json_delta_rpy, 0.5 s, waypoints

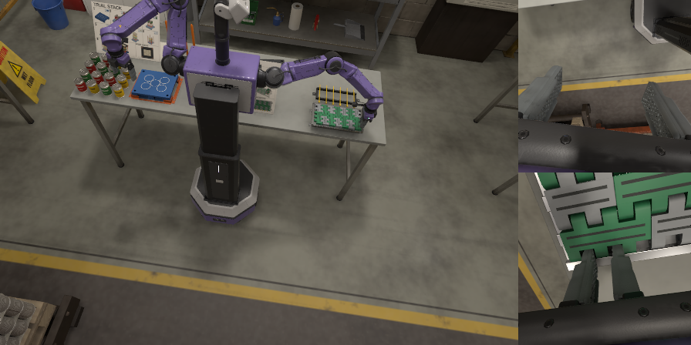R 156 -795 60, 0 0 -100, 100 0 0, 20. L -7 472 356, 0 0 -100, -29 -96 0, 94. Base. Camera -1134 -247 1525, 51 0 -86, 13 -99 7

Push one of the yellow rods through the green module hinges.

{"right": {"position": {"x": 15.0, "y": 23.4, "z": 47.9}, "rotation": {"roll": -0.1, "pitch": -0.1, "yaw": -10.9}}, "left": {"position": {"x": 0.2, "y": 0.1, "z": -0.1}, "rotation": {"roll": -0.2, "pitch": 0.1, "yaw": -0.2}}, "base": {"forward": 0.1, "left": 0.0, "turn_left": 0.0}}
